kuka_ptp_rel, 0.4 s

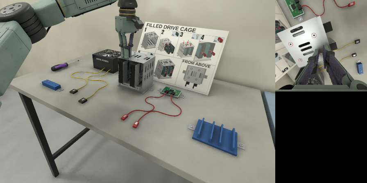R joints -36 109 76 74 75 108 74, 793 -33 165, 0 0 -100, -89 45 0, 12. Torso joints 570. Base. Camera 202 -330 368, 80 32 -51, 40 -92 4

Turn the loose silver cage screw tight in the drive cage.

PTP_REL {A1 0.28, A2 2.39, A3 2.72, A4 -1.43, A5 -2.59, A6 -1.61, A7 -34.98}
GRIP(12.0)
